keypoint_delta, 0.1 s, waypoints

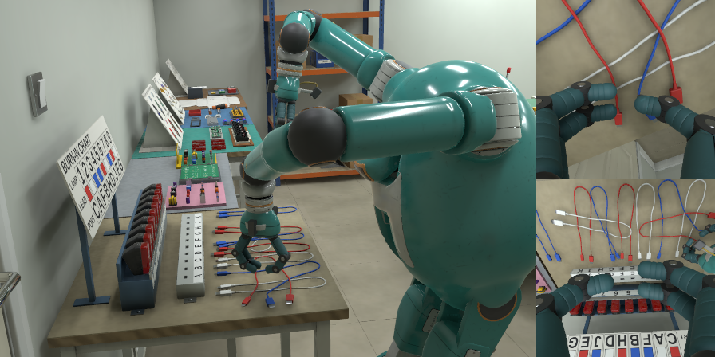R 17 288 1326, -18 98 -3, 12 -1 -99, 22, tips 0 -20 129, 12 19 131, -12 19 131. L -34 542 1100, 0 100 0, 90 0 -44, 16, tips 0 17 129, 12 -16 131, -12 -16 131. Base. Camera 587, -1 29 96, 100 4 0

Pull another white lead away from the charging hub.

R500500500500501496499501505t500500500i500500500m500500500 L480500540495500492505500508t500501500i500500500m500500500 B500500500
